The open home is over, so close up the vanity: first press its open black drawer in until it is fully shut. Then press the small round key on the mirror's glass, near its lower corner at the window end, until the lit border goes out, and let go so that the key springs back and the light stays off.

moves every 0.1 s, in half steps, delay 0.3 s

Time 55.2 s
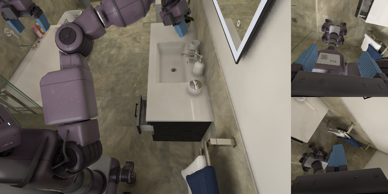C556 R528604391548583470560444443000e430587369 L383580386500600500600500496094e311553343

R570550542488512465500e561580525
R565552538487510467500e561588521
R557554535488508470500e561600515
R544556530489506472500e555610512
R530558522490504475500e545626506
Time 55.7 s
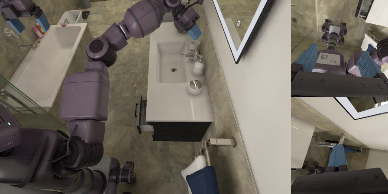C556 R547617402565561454532424444000e446610377 L383580386500600500600500496094e311553343

R510560519490500477500e525630503
R489568513488500476500e508640495
R470576506485498473500e496654488
R454582502484498470500e484662475
R441584499484496470500e479660460
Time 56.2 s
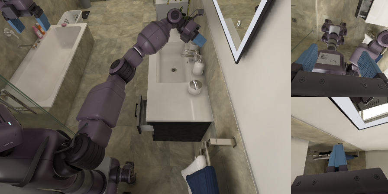C556 R552634408575538447510413452000e456643378 L383580386500600500600500496094e312553343

R431582495481492471500e477650448
R428576492480490473500e476636439
R427578489480490473500e476622433
R428578492481488476500e478610428
R426576491480484480500e477598425
